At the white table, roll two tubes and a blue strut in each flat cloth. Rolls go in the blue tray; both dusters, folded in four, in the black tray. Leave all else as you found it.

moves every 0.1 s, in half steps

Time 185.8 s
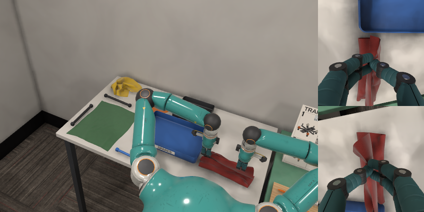C539 R608764467510598517450519416000t500495645i512503647m488504646e669711425 L572765487510598518547479586000t500506645i512496646m488495647e499705510

R490510478e498496499 L489512480
R490512478e498496499 L489512480
R489514480498500501500 L491514481500502500500
R491518481 L490518483
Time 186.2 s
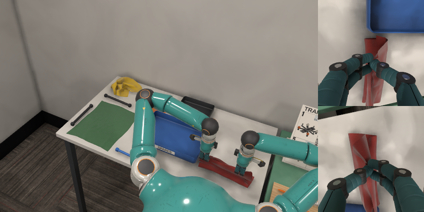C539 R605767463509598515449518416000t500495645i512503647m488504646e669711426 L570768483511598518548479585000t500506645i512496646m488495647e499706510

R490520483498500501500 L490520483
R490520483498500501500m500480489 L492520483
R492520483 L492520483499502502500
R492520483498500501500 L494520486
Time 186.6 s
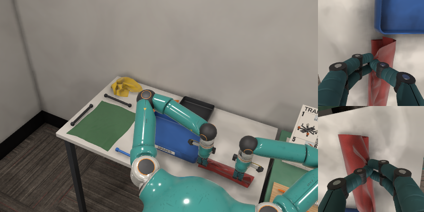C539 R603771459508599514449516416000t500495645i512503647m488504646e669713426 L568772479510598518549479585000t500506645i512496646m488495647e500708510

R492522485 L494522486
R494522486498500501500 L493522488498500501500e504502501
R494522486498500501500 L493522488
R494522486497500503500 L495524488498500501500
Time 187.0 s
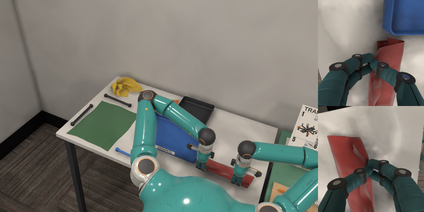C539 R602776456507599512449514415000t500495645i512503647m488504646e669715427 L566777476509598517549481585000t500506645i512496646m488495647e501709511

R495526488 L496526491496500501500
R496526493498500501500 L497524495
R497526495 L498526499
R499526498 L500526500
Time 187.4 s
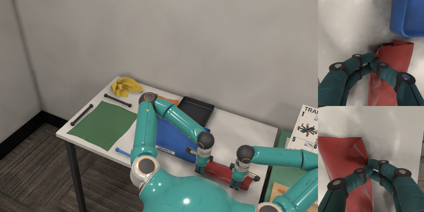C539 R601781454506599511449512415000t500495645i512503647m488504646e669718428 L566783475509598515549482585000t500506645i512496646m488495647e502712512

R501522498 L502520501
R500514500 L501514502
R500508500 L499508502
hold
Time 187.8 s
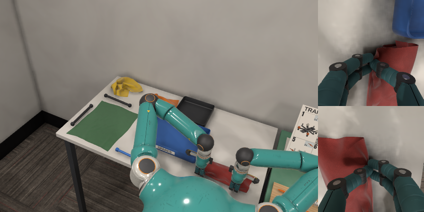C539 R601784454506599511449512415000t500495645i512503647m488504646e669721429 L566785476509598515549482585000t500506645i512496646m488495647e502714512

hold
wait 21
Rt500524485i500481489m500481490 Lt500474485i500519490m500520490
Rt500514491i500490494m500490494 Lt500485491i500510494m500511494
Rt500498498i500505498m500504498 Lt500501497i500496498m500497498
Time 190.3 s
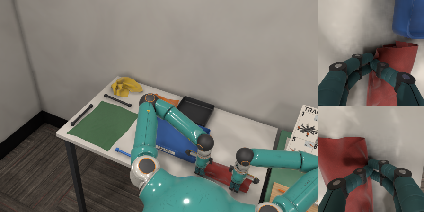C539 R601784454506599511449512415000t500495645i512503647m488505646e669721429 L566785476509598515549482585000t500507645i512496646m488495647e502714512

Rt500489500i500512500m500511500 Lt500510500i500489500m500489500
Rt500487501i500514501m500512501 Lt500512501i500488501m500488501
Ri500511501 Li500489502m500490501
Rt500496501i500505501m500504501 Lt500504500i500496500m500496500
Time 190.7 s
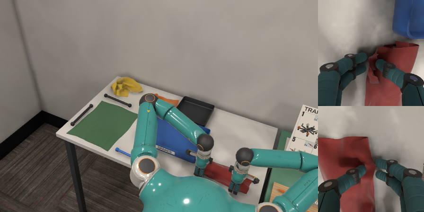C539 R601784454506599511449512415017t500483645i512516647m488516647e669721429 L566785476509598515549482585017t500518646i512484647m488484647e502714512

Ri500501500m500501500 Li500499500
Ri500499500 Lt500499500m500501500
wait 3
R499494496498500501500t500499500i500501500m500501500 L499496496499500502500t500502500i500499500m500498500
R496488493t500490500i500510500m500510500 L496490491498500501500t500510500i500490500m500490500
R496482491495500503500t500482500i500518500m500518500 L496482491495500503500t500519500i500482500m500481500
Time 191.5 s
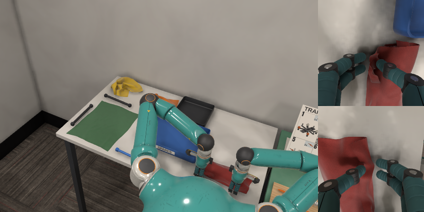C539 R601783453506599510449511415021t500480646i512518647m488518647e669720429 L566784475508599515549483585021t500520646i512482646m488482647e503714512

R494480490493498504500t500480500i500520500m500520500e502482492 L496478491495500503500t500520500i500480500m500480500
R499478498493500504500 L499478496495500503500
R499478502495500503500 L501478498495500503500t500506500
R502478507 L503478503495500503500
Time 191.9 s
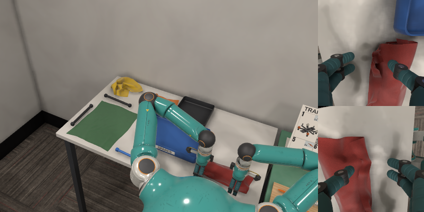C539 R600778452503600505449506414058t500461646i512537647m488537647e670717427 L565780473506599511550488586058t500539646i512463646m488463647e502711512

R506478510498500501500 L506476508495500503500
R508478515 L509476513495500503500
R511480520498500501500 L511478513495500503500
R509484519 L511482513495500503500
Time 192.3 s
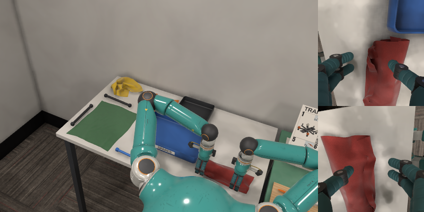C539 R602774455502600504449504414060t500461646i512538647m488538647e670715426 L567775476504600507550492586059t500539646i512462646m488462647e501710511

R508490517 L507488512
R504494509 L504494507
hold
hold
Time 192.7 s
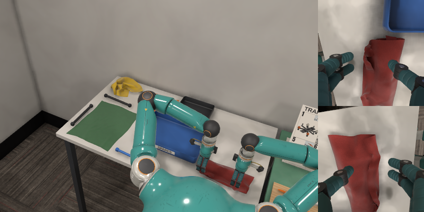C539 R603772458502600503449504414060t500461646i512538647m488538647e670715426 L568773477504600506550493586059t500539646i512462646m488462647e501710511

hold
R507498496498500499500t500509500i500491500m500492500 L509500498502500499500t500491500i500508500m500508500
R513496491498498501500t500512500i500488500m500488500 L520500495505498497500t500488500i500512500m500512500
R523496486498498501500t500512500i500488500m500488500 L531502494509498496500t500489500i500512500m500512500e535486493
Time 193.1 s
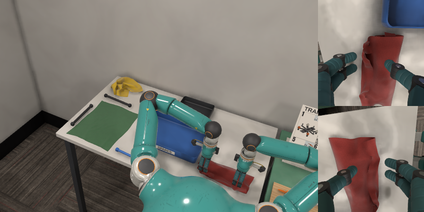C539 R605772456501600502450503414043t500469646i512530647m488530647e671715424 L571773477505600509549490587043t500530646i512470647m488470647e503709511

R528494481498496501500t500504499i500497499m500498499 L538502492512498495500t500493498i500505499m500506499
R530490482498496501500t500512497i500491498m500491498 L540504493512496493500t500497500i500502500m500503500
R530490483498496501500t500503500i500498500m500499500 L538504492512496493500t500493498i500505499m500505499
R530490483498496501500t500510498i500492499m500492499 L533506493512498493500t500487497i500510498m500510498
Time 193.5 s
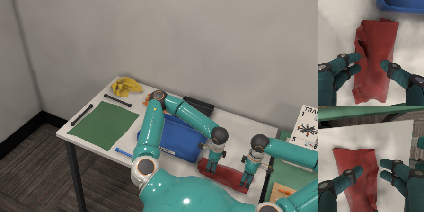C539 R611770452500600501452501412029t500478645i512523646m488524646e675715416 L579774475509598518547480586030t500523645i512475646m488476646e513707509

R532490484498496501500t500498501i500500501m500499501 L531508492512498493500t500501500i500501500m500500501
R532488484498496499500 L531514492510498494500m500497501
R532488484498496499500 L529522492510500494500t500508502
R531488486500496500500 L523530492510500494500
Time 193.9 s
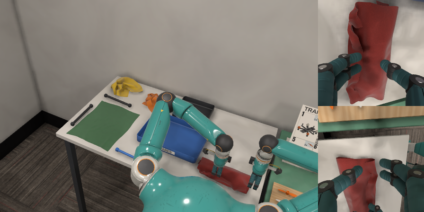C539 R618767449500600499455499411029t500476645i512523647m488523646e678714408 L585778474513596526545471585032t500525645i512476646m488476647e521708507

R531488486e508490459 L516534494510500494500
R524490488500498500500 L507528496
R517492492 L502522499
R509496496
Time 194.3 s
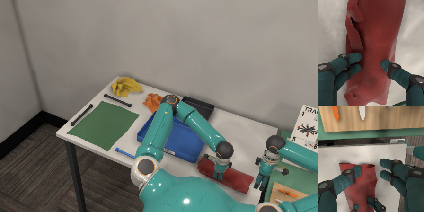C539 R622765447500600500456500410029t500476645i512523647m488523647e680713400 L587783473515595529544468584033t500526645i512475646m488475647e525711507

R502498499
L500500500
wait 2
L500504500
L500506500
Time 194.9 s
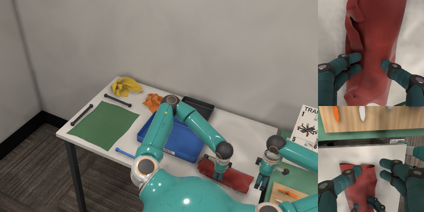C539 R622765447500600500456500410029t500476645i512523647m488523647e680713400 L587784473515595529544468584033t500526645i512475646m488475647e526711507

L500508500
L499508502
L499508502
hold
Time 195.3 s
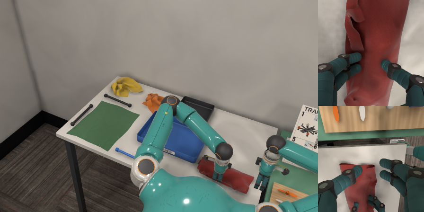C539 R622765447500600500456500410029t500476645i512523647m488523647e680713400 L587785473515595529544468584033t500526645i512475646m488475647e526713507

L502504501
hold
hold
Li500499501
Lm500498501
hold
Li500498501
Lm500497501
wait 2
L498504499t500509500i500489500m500488500
L498504499496500501500t500517500i500477500m500477500
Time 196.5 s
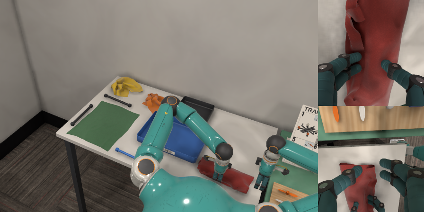C539 R622765447500600500456500410029t500476645i512523647m488523647e680713400 L587785473515595529544468584035t500527645i512475646m488475646e526713507

L497504497493500502500t500524500i500465498m500465498
L497506495491500504500t500519500i500464497m500463497
L495510495490500506500i500467497m500467496
L493512494492500506500i500474497m500475497
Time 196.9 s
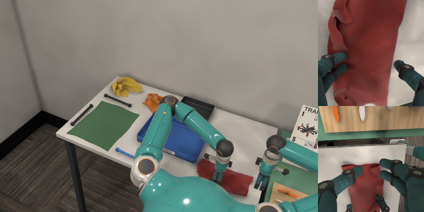C539 R622765447500600500456500410029t500476645i512523647m488523647e680713400 L587784473513597522545474586088t500551646i512446645m488445645e524713508

L494510492495500505500
L496508493497500503500i500490499m500492499
L495506495499500502500i500497501m500499501
L495504495500500500500i500503502m500504502
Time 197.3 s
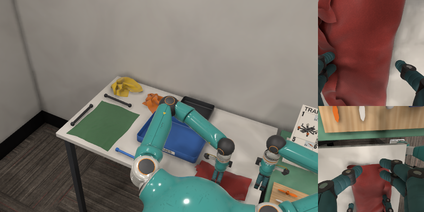C539 R622765447500600500456500410029t500476645i512523647m488523647e680713400 L586785471509598518546480587103t500552645i512432643m488431643e524714508

L495504495500500500500i500507502m500508502
L497504495498500499500i500509502m500510502
L497504495i500511502m500511502
L497502495500500500500t500499500i500511502m500511502
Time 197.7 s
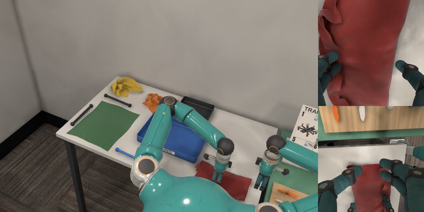C539 R622765447500600500456500410029t500476645i512523647m488523647e680713400 L585785470509598516546482587097t500552645i512438645m488439645e523714508

L497504495499500502500i500511502m500510502
L497504495t500500501i500509501m500508501
L497502495499500502500t500501500i500507501m500506501
L497502495m500504500
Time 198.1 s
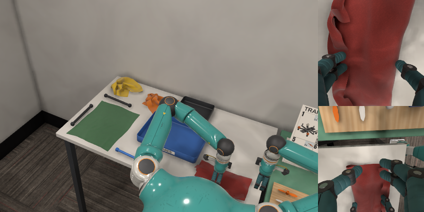C539 R622765447500600500456500410029t500476645i512523647m488523647e680713400 L585785469507599515546484587085t500552646i512450647m488450647e524714508

L497502495498500499500t500498500i500505500m500504500
L497504495t500491500i500508499m500508499
Lt500490500i500508499m500508499
Lt500493500m500506500
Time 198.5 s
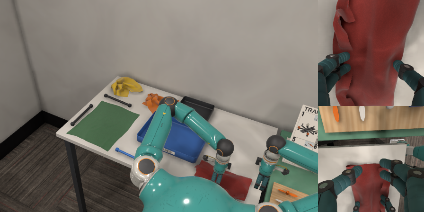C539 R622765447500600500456500410029t500476645i512523647m488523647e680713400 L584785468508599514546484588071t500546646i512458646m488457646e524715508

hold
Li500502500m500502500
Lt500498500i500503500m500503500
Lm500502500
hold
Lm500501500
hold
L500494500i500500501
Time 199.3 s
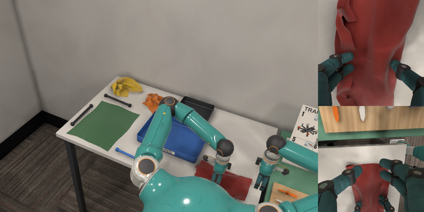C539 R622765447500600500456500410029t500476645i512523647m488523647e680713400 L584785468508599514546484588064t500543646i512462646m488462647e524715508

L500484500498502501500t500502500i500496501m500496500
L498472501495502503500t500505500i500491500m500491500
L495464503495500505500t500506500i500491500m500490500
L493462509493500504500
